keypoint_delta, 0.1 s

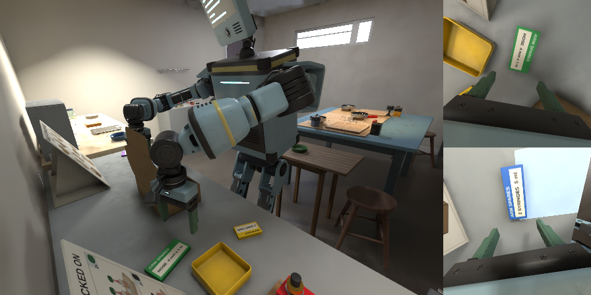R -411 368 914, -3 100 0, 64 1 77, 78. L -126 367 422, 0 100 1, -87 0 49, 86. Base. Camera 455, -1 36 93, 100 4 0

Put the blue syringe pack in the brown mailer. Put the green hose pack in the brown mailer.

R491503508496500507510499495 L500502501500499499500499498 B500500500
